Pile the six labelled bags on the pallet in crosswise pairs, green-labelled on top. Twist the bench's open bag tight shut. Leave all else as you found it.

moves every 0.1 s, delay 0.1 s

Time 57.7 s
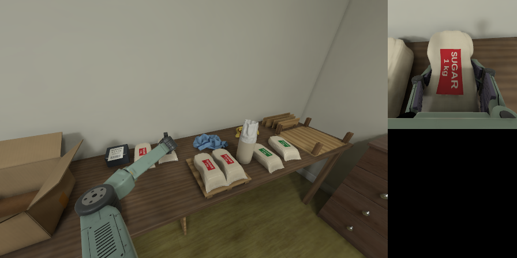C529 R453639438476563574595500530073e432596310

R506468496501505500500
R508471495501506500500
R508480495500506500500
R505489497
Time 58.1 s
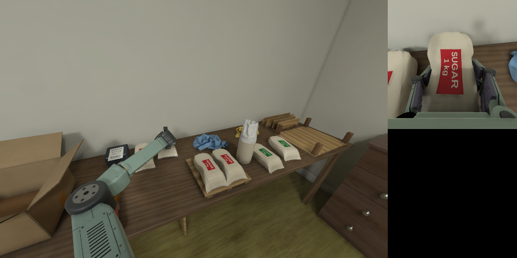C529 R455628437482562576597499524075e429591308

R502494499500501500495
hold
hold
hold
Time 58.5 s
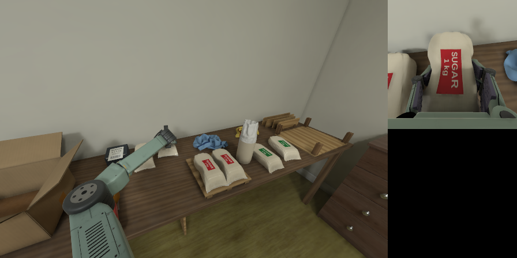C529 R456627437483563576598500522074e429590308

hold
hold
hold
hold
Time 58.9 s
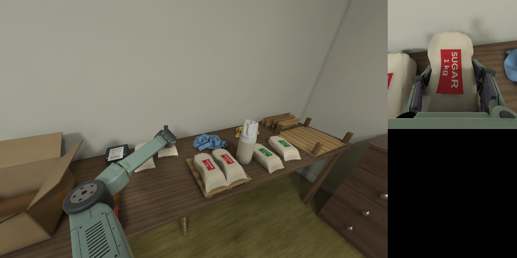C529 R456627437483563576598500522074e429590308

hold
R505492496501504501500
R511487493501508501500
R517481490500513500500
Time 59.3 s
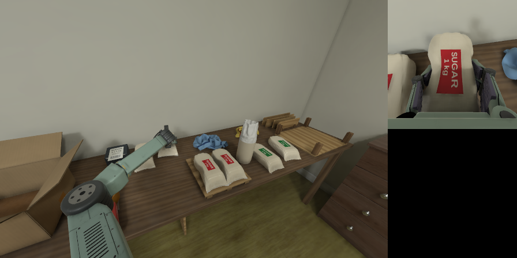C529 R457626436486562577598500518074e428589307

R522479487500516500500
R526478485500518500500
R528480484500519500500
R529481484500519500500
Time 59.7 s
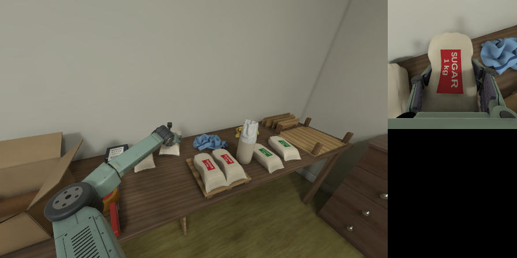C529 R467618431504563578600500495074e424586303

R530483484500519500500
R531484484500519500500
R531485484500519499500
R531486483499519499500
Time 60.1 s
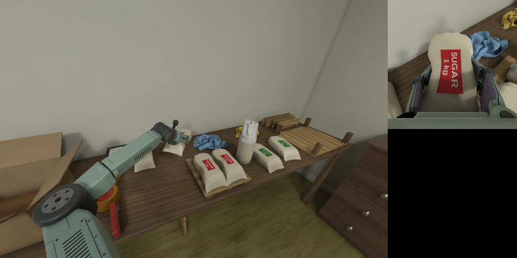C529 R480612424525563574594501467074e422584300

R531488483499519500500
R533489482500520500500
R533490483500519500500
R534491483500519500500
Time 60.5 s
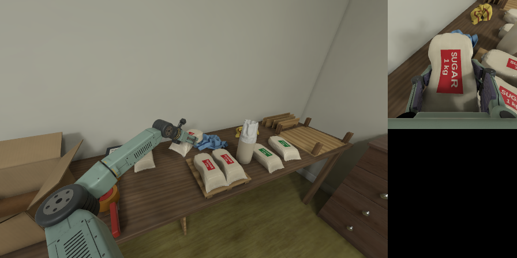C529 R494608417545564563581500441074e422585301

R535493483500519500500
R535495482500518500500
R536497483500518499500
R537500483500519499500
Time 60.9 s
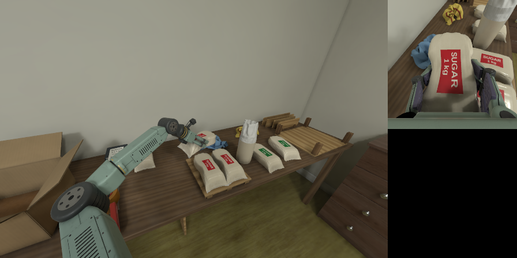C529 R510606410560564548562501421074e426588305

R534504485500518500500
R527511488500514500500
R517517492500508500500
R507519496
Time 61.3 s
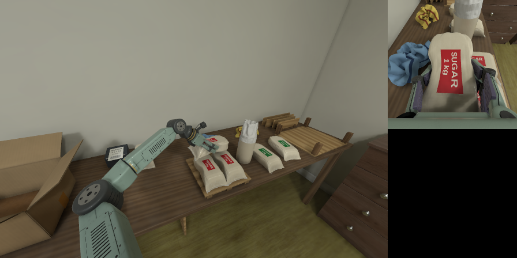C529 R522610405569564533543500410074e432592311

R502517498500501500500
R499513499
R499510499
R499505499
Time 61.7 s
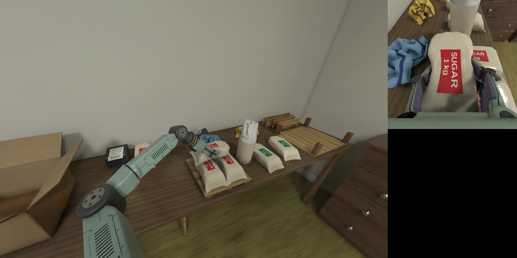C529 R524619404570564531540500408074e433597311

hold
hold
hold
hold
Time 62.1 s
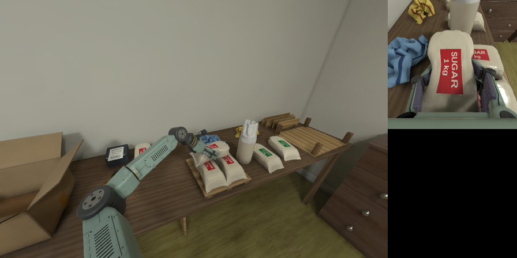C529 R524620404570564531540500408074e433598310

hold
hold
R500501500
R500503500
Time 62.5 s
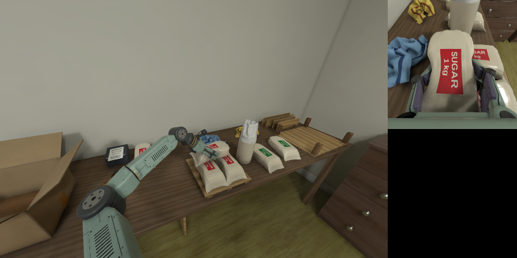C529 R524620404570564531540500408074e433598311

R500503500
hold
hold
hold
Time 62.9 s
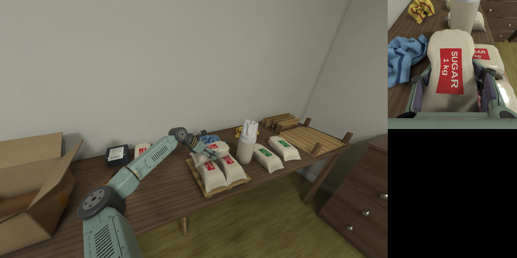C529 R524620404570564531540500408074e433599311

hold
hold
R499498500500500500500
hold
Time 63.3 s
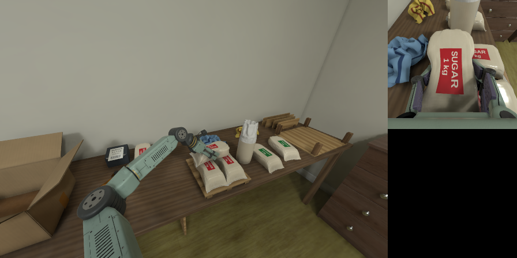C529 R524620404570564531540500408074e433599311

R500499500
hold
hold
R499498500
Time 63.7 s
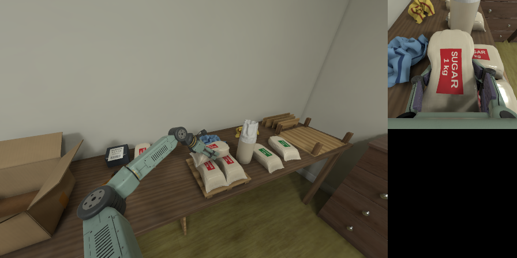C529 R524620404571564531540499408074e433599311

hold
hold
hold
R500500500500500500529
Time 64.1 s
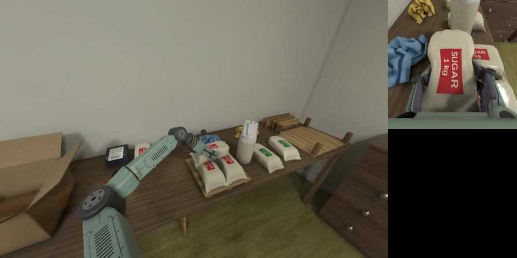C529 R524620404571564531540499408074e433598311

hold
hold
R500499499
hold
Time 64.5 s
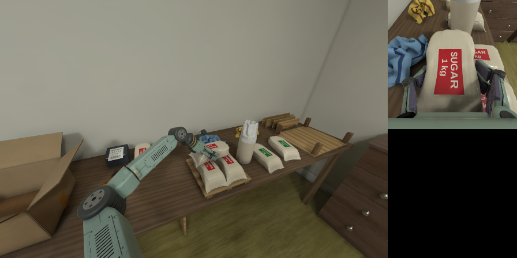C529 R524620404571564530540499408096e433599311

hold
R499498500
R500494499501500501500
R501488499
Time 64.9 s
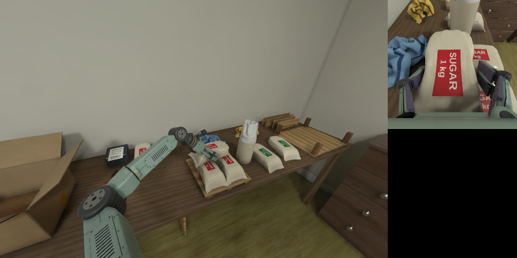C529 R524620404571564530540499408103e433599311

R501479500
R499474500
R495471500500497500500
R488470500500493500517
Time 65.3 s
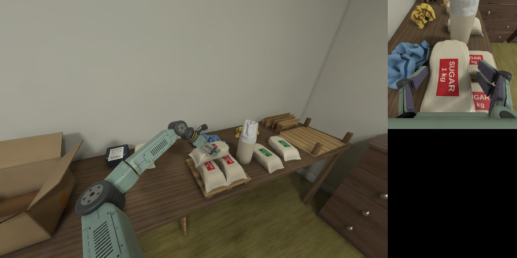C529 R524610404570564531541500409103e433594312

R476476501500488500500
R465482502500484500500
R460488502501482499500
R459493503501482499500
